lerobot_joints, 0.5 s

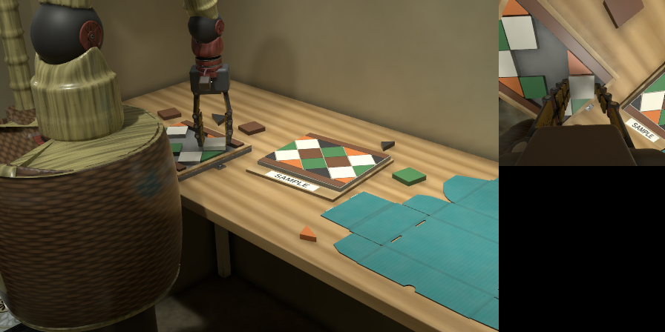R joints -27 12 46 105 -1 17 -30, 406 192 53, 0 0 -100, 84 -54 0, 54. Torso joints 285. Base. Camera -281 -1201 709, 44 79 -43, 86 -51 -5
{"j1.pos": -27.0, "j2.pos": 12.1, "j3.pos": 46.4, "j4.pos": 104.8, "j5.pos": -0.6, "j6.pos": 16.6, "j7.pos": -29.6, "grip.pos": 41, "t1.pos": 284.7, "forward.pos": 0.0, "left.pos": 0.0, "turn_left.pos": 0.0}

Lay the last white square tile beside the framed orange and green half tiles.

{"j1.pos": -27.0, "j2.pos": 13.2, "j3.pos": 46.9, "j4.pos": 104.1, "j5.pos": -0.6, "j6.pos": 15.7, "j7.pos": -29.5, "grip.pos": 35, "t1.pos": 284.7, "forward.pos": 0.0, "left.pos": -0.2, "turn_left.pos": 0.0}
